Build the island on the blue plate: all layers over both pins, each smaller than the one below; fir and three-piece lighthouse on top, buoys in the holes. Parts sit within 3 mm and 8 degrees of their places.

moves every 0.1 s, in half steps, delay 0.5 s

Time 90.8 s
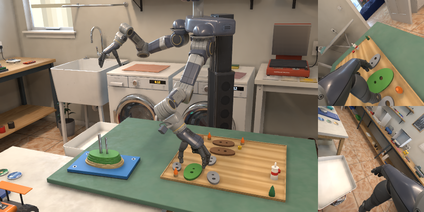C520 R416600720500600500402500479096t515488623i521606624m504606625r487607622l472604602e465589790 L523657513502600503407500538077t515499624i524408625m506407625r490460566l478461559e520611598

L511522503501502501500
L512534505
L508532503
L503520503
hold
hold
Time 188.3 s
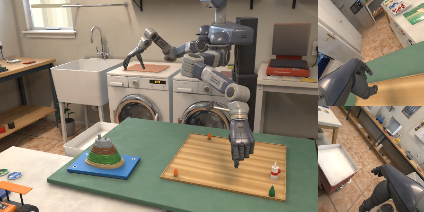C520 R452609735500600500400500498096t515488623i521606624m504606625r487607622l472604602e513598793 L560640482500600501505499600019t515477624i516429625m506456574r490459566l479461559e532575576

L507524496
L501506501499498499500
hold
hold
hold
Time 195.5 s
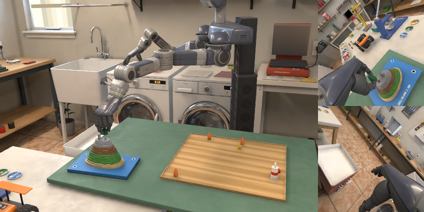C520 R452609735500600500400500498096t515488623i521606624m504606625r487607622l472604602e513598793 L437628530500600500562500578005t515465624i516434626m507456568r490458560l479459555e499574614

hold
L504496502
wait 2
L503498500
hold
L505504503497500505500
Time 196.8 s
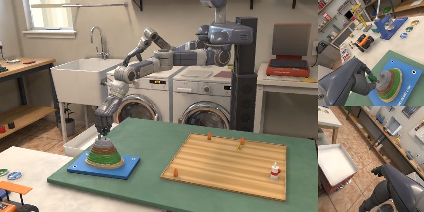C520 R452609735500600500400500498096t515488623i521606624m504606625r487607622l472604602e513598793 L438628530497600499562503578005t515465624i515434625m507456568r490458560l478460555e498574617

hold
hold
L504506502
L504514502
L503510500
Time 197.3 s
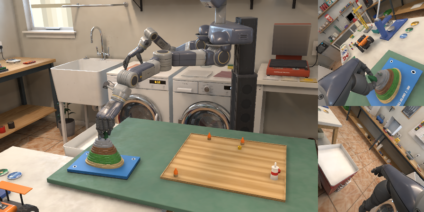C520 R452609735500600500400500498096t515488623i521606624m504606625r487607622l472604602e513598793 L438631530496600498562504578005t515465624i515435625m507456568r490458560l478460555e498576617

hold
hold
Li500502500
Lt500499500i500501500
Lt500501500i500499500
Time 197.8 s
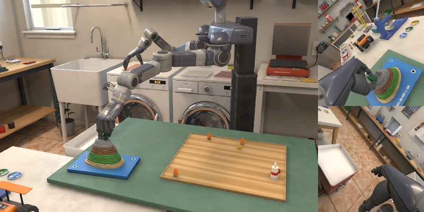C520 R452609735500600500400500498096t515488623i521606624m504606625r487607622l472604602e513598793 L438634531496600498562504578005t515466624i515435625m507456568r490458560l478460555e498577617

Lt500502500i500498500
Lt500503500i500496500
L501500501501498501500t500504500i500495500
Lt500510500i500494500m500500502r500500502l500500502
L503496503i500497500m500500505l501501502
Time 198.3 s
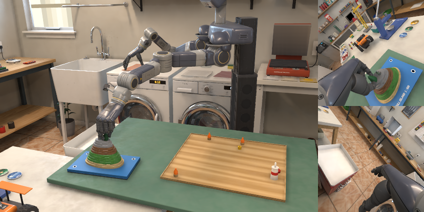C520 R452609735500600500400500498096t515488623i521606624m504606625r487607622l472604602e513598793 L438634531496600498562504578006t515466624i515435625m507456568r490458560l478460555e498577617

L504480502l501501503e500488503
L504464502499502501500t500503500m499500504r500500502e499478499
L508452501499500501500r500500502l500500502e499474501
L520450498499496499500r500500502
L550462493500488497500m500500501l500500501
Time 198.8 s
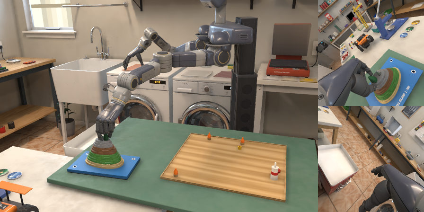C520 R452609735500600500400500498096t515488623i521606624m504606625r487607622l472604602e513598793 L438634530495600499561504579014t515472624i515429625m507456568r490459561l478460555e498577617

L582480486501480499500r500501501l500500501
L606496481500474500500r500501501e493488525
L619506477500470500500e496488522
L626512476501468499500e498496513
L625512475500468497500r500500501e500500503
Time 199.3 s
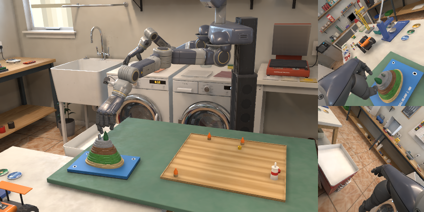C520 R452609735500600500400500498096t515488623i521606624m504606625r487607622l472604602e513598793 L441624530495600498560505580021t515479624i515428625m506457574r490459564l479461559e497570620

L625512475500468497500e500506494
L625512475501468499500e502508487
L625512475501466499500e504506480
L626514476501466499500e507504472
L626512476501468499500e509508468
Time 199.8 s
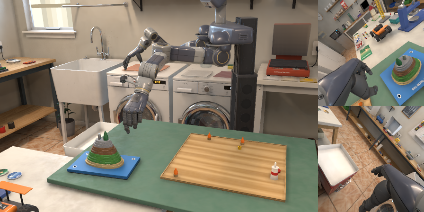C520 R452609735500600500400500498096t515488623i521606624m504606625r487607622l472604602e513598793 L468624524496600498539504592021t515479624i515428625m506457574r490460565l478461560e496568625

L623512476501468499500e512510460
L623512476500468497500e514512458
L625512475501468499500e518514452
L625510475501468499500e523514448
L626512476501468499500e529514442
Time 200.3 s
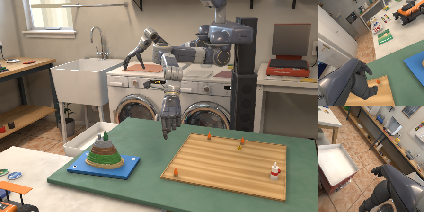C520 R452609735500600500400500498096t515488623i521606624m504606625r487607622l472604602e513598793 L506628517497600497505503600021t515479624i515428625m506457574r490460566l478461560e498569618

L625512478500468500500e535512440
L623510476500468500500e537514443
L623512476500468500500e545518439
L623512476501468499500e550524439
L623512476501468499500e556522440
